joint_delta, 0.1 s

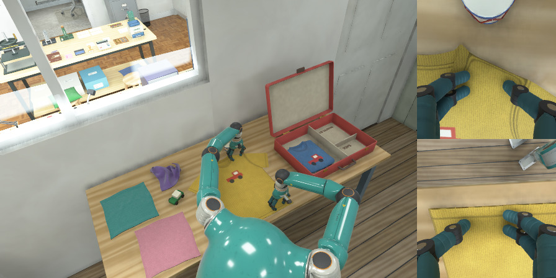R joints 116 30 -86 94 -89 78 119, 444 59 18, 1 1 -100, -87 49 -1, 44, tips 0 -31 145, 12 30 147, -12 30 147. L joints 103 60 -88 41 -76 80 -27, 651 431 18, 0 1 -100, 87 -49 0, 45, tips 0 31 145, 12 -31 147, -12 -31 147. Torso joints 396. Base. Camera -453 -215 1334, 59 45 -67, 54 -83 -9

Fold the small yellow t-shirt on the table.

R499498497498497500500491t500505500i500495500m500496500 L498497501495501497497491t500495500i500505500m500505500 B500500500
